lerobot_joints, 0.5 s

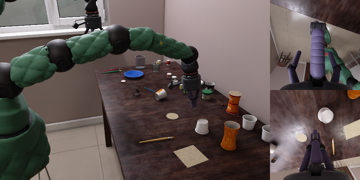R joints 34 58 -2 46 -24 59 6, 616 -623 114, 8 -14 -99, -53 -85 8, 2. L joints -31 50 -3 65 -17 78 36, 583 -92 348, 0 0 -100, 0 -100 0, 102. Torso joints 208. Camera -306 -861 624, 78 47 -42, 51 -86 -3
{"right_j1.pos": 34.2, "right_j2.pos": 58.1, "right_j3.pos": -1.5, "right_j4.pos": 46.4, "right_j5.pos": -23.9, "right_j6.pos": 58.6, "right_j7.pos": 5.8, "right_grip.pos": 2, "left_j1.pos": -31.2, "left_j2.pos": 50.2, "left_j3.pos": -2.8, "left_j4.pos": 65.4, "left_j5.pos": -17.5, "left_j6.pos": 78.3, "left_j7.pos": 36.5, "left_grip.pos": 100, "t1.pos": 208.2}

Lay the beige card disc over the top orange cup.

{"right_j1.pos": 29.2, "right_j2.pos": 66.9, "right_j3.pos": -0.5, "right_j4.pos": 40.7, "right_j5.pos": -24.0, "right_j6.pos": 59.2, "right_j7.pos": 12.9, "right_grip.pos": 0, "left_j1.pos": -31.3, "left_j2.pos": 50.2, "left_j3.pos": -2.8, "left_j4.pos": 65.4, "left_j5.pos": -17.5, "left_j6.pos": 78.4, "left_j7.pos": 36.5, "left_grip.pos": 100, "t1.pos": 208.1}
